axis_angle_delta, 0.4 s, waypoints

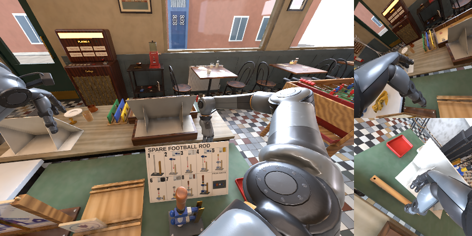R 461 -464 181, 27 -6 -96, -90 34 -28, 48, tips 17 14 124, 26 79 125, 6 79 125, -15 79 121. L 602 131 481, 0 0 -100, -100 0 0, 96, tips 17 13 122, 29 -106 123, 6 -107 125, -18 -107 121. Base. Head -32 38. Camera 123 -46 726, 67 -42 -61, -53 -85 0

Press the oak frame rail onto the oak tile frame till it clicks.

right position: -1.1 0.5 -10.5; rotation: 0.06 0.94 -0.32 8.0; gripper: 4.8; thumb: 0.0 0.0 0.0; index: 0.0 0.0 0.0; middle: 0.0 0.0 0.0; ring: 0.0 0.0 0.0
left position: 0.0 0.0 0.0
base: 0.0 0.0 0.0
head: 0.1 0.0
